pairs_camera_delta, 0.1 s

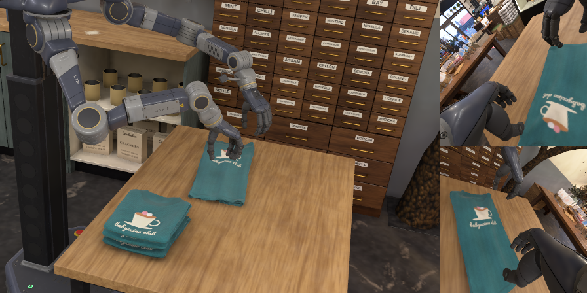R 3 25 1581, -13 89 43, 85 -12 51, 46, tips 15 17 124, 21 77 125, 4 77 125, -13 78 122, -28 80 109. L 108 -62 1782, -13 88 46, -68 -41 61, 46, tips 15 -16 124, 21 -77 125, 4 -78 125, -12 -77 121, -28 -79 110. Base. Camera 1642, 9 -89 -44

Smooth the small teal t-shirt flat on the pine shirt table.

R: position x=-11 y=-9 z=+14 rotation rx=+1.0 ry=-6.1 rz=-3.3 grip=+1 thumb thumb_x=+0 thumb_y=+0 thumb_z=+0 index index_x=+0 index_y=+0 index_z=+0 middle middle_x=+0 middle_y=+0 middle_z=+0 ring ring_x=+0 ring_y=+0 ring_z=+0 little little_x=+0 little_y=+0 little_z=+0 | L: position x=-4 y=+5 z=-12 rotation rx=-0.9 ry=+6.6 rz=+2.9 grip=+1 thumb thumb_x=+0 thumb_y=+0 thumb_z=+0 index index_x=+0 index_y=+0 index_z=+0 middle middle_x=+0 middle_y=+0 middle_z=+0 ring ring_x=+0 ring_y=+0 ring_z=+0 little little_x=+0 little_y=+0 little_z=+0 | base forward=+0 left=+0 turn_left=+0.0
